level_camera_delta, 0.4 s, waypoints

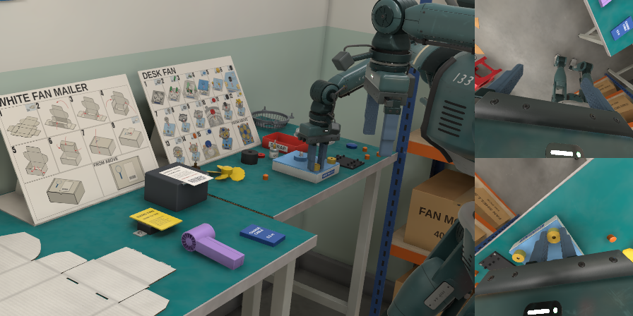R 269 630 1809, 0 100 0, -86 0 -51, 22. L 267 334 1126, 0 100 0, -4 0 100, 110. Base. Camera 679, 3 33 94, 100 -8 0

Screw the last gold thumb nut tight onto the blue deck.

R500501501501604500478 L500500500500500500500 B500500500
